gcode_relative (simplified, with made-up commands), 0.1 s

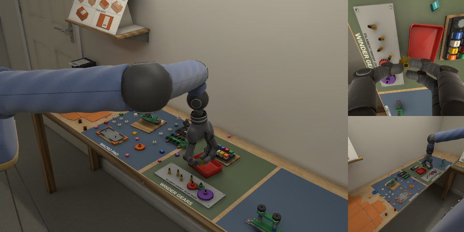R 795 -348 875, 8 -8 -99, 98 21 6, 6, tips 0 -16 158, 15 14 160, -15 10 159. Base. Camera 224 -1320 1699, 37 79 -49, 91 -42 1

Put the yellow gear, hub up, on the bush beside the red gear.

G91 G1 X-12.4 Y-4.9 Z-4.8 A0.1 B-0.3 C-2.3 S3.8
